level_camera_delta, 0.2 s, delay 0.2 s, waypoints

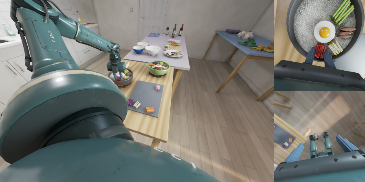R 349 113 86, 0 100 0, 60 0 -80, 110. L -132 385 544, 1 100 0, 99 -1 -12, 30. Base. Head 53 43. Camera 463, 0 68 73, 100 0 0

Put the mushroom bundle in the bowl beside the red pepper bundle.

R500500500 L500490495500500500507 B500500500
